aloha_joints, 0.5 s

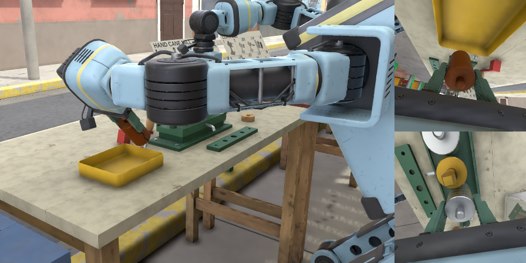R joints 140 15 -105 83 109 -83 -22, 548 -46 940, 0 0 -100, 100 -6 0, 49. L joints 121 65 -91 86 -49 76 -76, 536 320 915, -2 -68 -73, 100 -2 -1, 49. Torso joints 346. Base. Camera -99 1039 1201, 50 -81 -30, -85 -53 1
[2.104, 1.136, -1.584, 1.495, -0.847, 1.330, -1.329, 0.44, 2.451, 0.259, -1.838, 1.448, 1.911, -1.441, -0.391, 0.44, 0.346, 0.000, 0.000, 0.000]

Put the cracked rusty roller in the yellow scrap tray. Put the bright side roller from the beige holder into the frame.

[2.082, 1.130, -1.567, 1.419, -0.806, 1.367, -1.392, 0.27, 2.455, 0.261, -1.835, 1.452, 1.913, -1.445, -0.389, 0.27, 0.347, 0.000, 0.000, 0.000]
